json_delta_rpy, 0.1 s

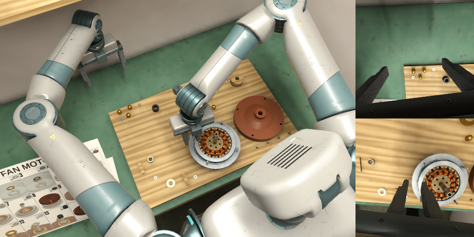R 403 21 139, 0 -1 -100, -7 -100 1, 30. L 747 201 177, 0 0 -100, 11 -99 0, 128. Base. Camera 21 214 1128, 42 -16 -89, -41 -91 -3

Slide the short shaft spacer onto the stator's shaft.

{"right": {"position": {"x": 4.2, "y": 21.1, "z": -10.0}}}
